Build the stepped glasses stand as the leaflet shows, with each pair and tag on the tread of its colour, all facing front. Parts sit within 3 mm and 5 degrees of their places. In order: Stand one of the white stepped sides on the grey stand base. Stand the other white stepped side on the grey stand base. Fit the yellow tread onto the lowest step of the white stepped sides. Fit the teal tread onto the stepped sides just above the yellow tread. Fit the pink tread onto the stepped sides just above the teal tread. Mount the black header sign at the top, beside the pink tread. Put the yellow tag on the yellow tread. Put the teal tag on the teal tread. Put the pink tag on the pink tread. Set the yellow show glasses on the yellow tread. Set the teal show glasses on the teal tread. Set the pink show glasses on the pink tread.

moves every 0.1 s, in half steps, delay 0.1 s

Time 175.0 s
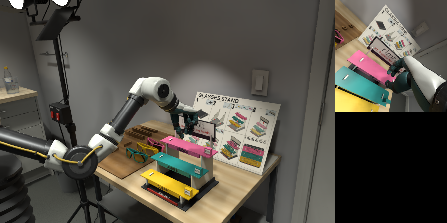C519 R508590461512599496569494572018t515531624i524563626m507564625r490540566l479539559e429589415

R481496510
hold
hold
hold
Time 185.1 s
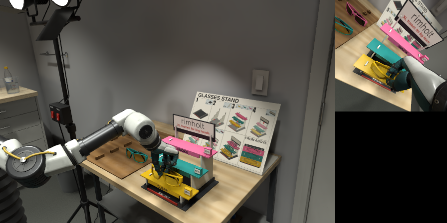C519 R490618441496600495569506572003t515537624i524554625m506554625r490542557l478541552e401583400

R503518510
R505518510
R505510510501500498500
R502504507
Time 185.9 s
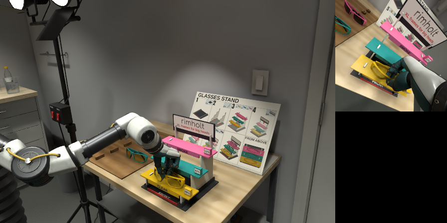C519 R492622443497600496570505572002t515537624i524554625m506554625r490542557l478541552e402585405

Rt501504499i499498499m500498499
Rt500500501i500500501m500500501
Rt500498500i500502500m500502500
Rt500497500i500504500m500504500
hold
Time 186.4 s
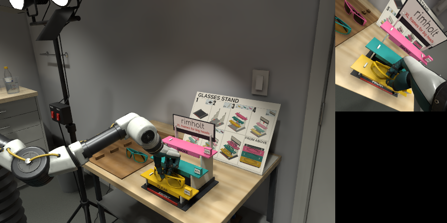C519 R492622443497600496570505572006t515535625i524555626m506556625r490542557l478541552e402586405

Ri500504500m500503500
Rt500501500i500503500m500502500r500500502l500499502
Rt500501500m500502500r500498506l501497503
Rl501499505
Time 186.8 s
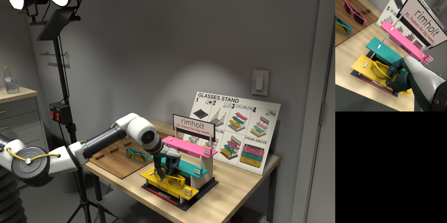C519 R492622443497600496570505572011t515533624i524559625m506559625r490542558l478541553e402586405

Rr500500504
Rr500500502l500500503
Rt500499500r500500502l500500502
Rr500500502l500500502
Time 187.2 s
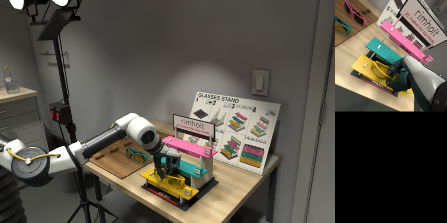C519 R492622443497600496570505572012t515533624i524560626m506560625r490541565l479539559e402586405

R496492499r500500502
R494476498
R491460497t500497500i500503500m500503500
R483450500
R475450506497498501500
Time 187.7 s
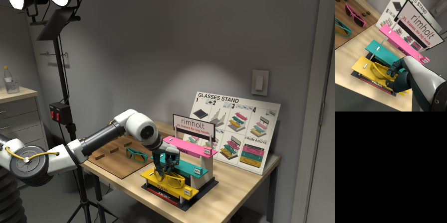C519 R490616443497600496570505572017t514531624i524562626m506563625r490541566l479539560e402583402

R459458530497496503500
R446466555496496505500
R431476579494496504500
R426482592
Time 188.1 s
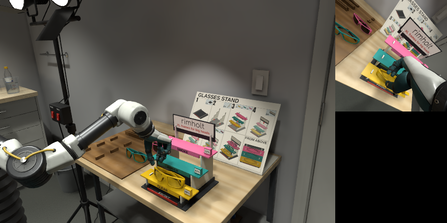C519 R483610451495600494568508573018t514530624i524563626m506563625r490541566l479539560e401583401

R426490603498500499500
R436496607503502497500
R448504613508504496500
R463512614510504495500
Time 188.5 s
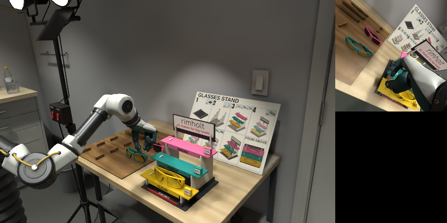C519 R469609474496600495569506573018t514530624i524563626m506563625r490541566l479539560e398596417

R476522615510500495500
R487528606508498496500
R492528586504496495500
R495524560501496496500
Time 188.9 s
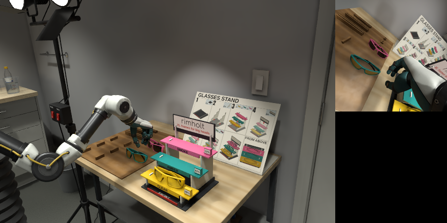C519 R466615496499600500568501573018t514530624i524563626m506563625r490541566l479539560e392604439

R497512531
R498502510
hold
hold
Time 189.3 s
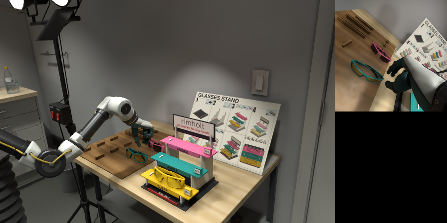C519 R466617500500600500567500574018t514530624i524563626m506563625r490541566l479539560e391604443

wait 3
R498496499
hold
hold
R498496499
hold
hold
R481504510
R465512521
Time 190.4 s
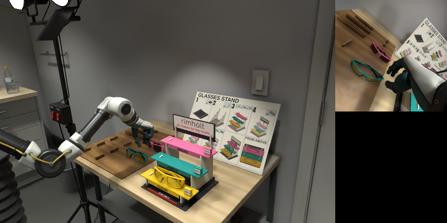C519 R466617500500600500567500574018t514530624i524563626m506563625r490541566l479539560e391605443

R445520533
R439524540500498500500t501501500
R445534533
R463542521t500506500i500494500m500495500
